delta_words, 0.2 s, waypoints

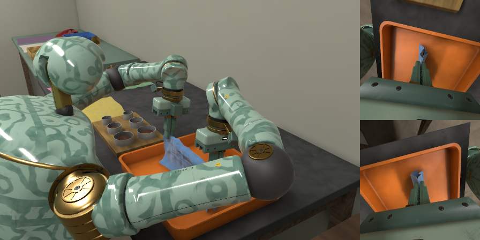R 70 488 736, -12 99 -7, -86 -14 -48, 3. L -54 485 957, -13 99 -8, 87 15 48, 2. Base. Camera 606, -2 41 91, 100 4 0

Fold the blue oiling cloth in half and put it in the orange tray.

R right 15 down 15 away 9 tipnear 1 tipleft 2 open 1 L right 15 down 15 away 9 tipnear 1 tipleft 3 open 1 B500500500
